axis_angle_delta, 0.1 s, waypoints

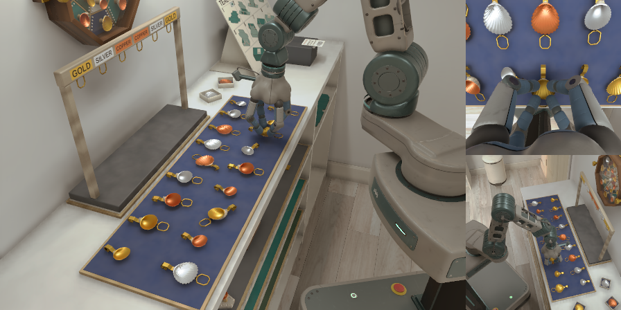R 334 -350 52, 5 -3 -100, -97 -26 -4, 24, tips 0 -22 157, 22 0 157, 0 20 157, -21 0 157. Base. Camera 557 597 631, -11 -82 -57, -99 15 -2

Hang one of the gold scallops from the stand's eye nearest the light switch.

position: 1.4 0.7 1.9; rotation: 0.53 0.66 0.54 0.9; gripper: 0.9; thumb: 0.0 0.6 -0.3; index: -1.1 0.0 -0.5; middle: 0.0 -1.1 -0.5; ring: 1.1 0.0 -0.5
base: 0.0 0.0 0.0
